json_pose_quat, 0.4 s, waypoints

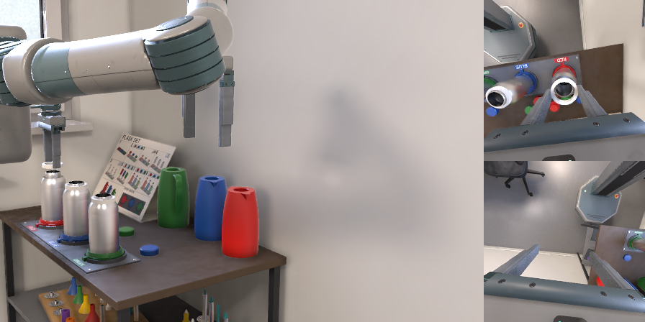R 398 -389 446, 0 0 -100, 0 100 0, 128. L 380 579 226, 0 0 -100, -3 100 0, 65. Base. Camera -243 -1421 626, 57 80 -19, 82 -58 2
{"right": {"position": [0.398, -0.389, 0.446], "rotation": [0.002, 0.001, -1.000, 0.002], "gripper": 0.128}, "left": {"position": [0.380, 0.579, 0.226], "rotation": [0.001, 0.017, -1.000, -0.001], "gripper": 0.065}, "base": [0.000, 0.000, 0.000]}

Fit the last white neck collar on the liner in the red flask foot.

{"right": {"position": [0.397, -0.389, 0.446], "rotation": [0.001, 0.001, -1.000, 0.001]}, "left": {"position": [0.379, 0.579, 0.221], "rotation": [0.000, 0.017, -1.000, -0.001], "gripper": 0.055}}
